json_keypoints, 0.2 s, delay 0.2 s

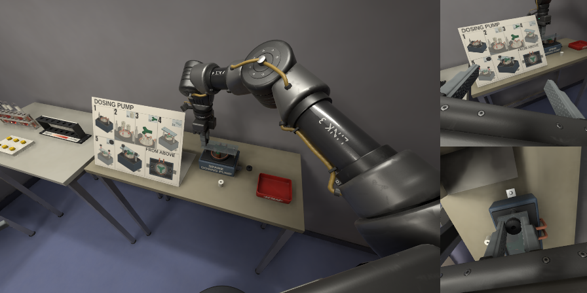R 656 -87 993, 0 0 -100, 86 -51 0, 25. L 447 468 1083, 63 -76 -15, -76 -56 -34, 110. Head -14 44. Camera 130 -20 1468, 70 -17 -70, -24 -97 0
{"right": {"points": [655.9, -87.3, 1112.7, 636.9, -75.9, 992.7, 675.3, -98.4, 992.7]}, "left": {"points": [371.1, 558.9, 1101.3, 397.5, 431.2, 1061.0, 496.0, 503.9, 1104.8]}, "head": [-0.243, 0.769]}

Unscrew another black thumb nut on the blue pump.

{"right": {"points": [655.9, -86.4, 1112.4, 631.1, -69.6, 992.4, 680.8, -103.1, 992.4]}, "left": {"points": [370.7, 558.9, 1101.4, 397.2, 431.2, 1061.1, 495.6, 504.1, 1104.9]}}
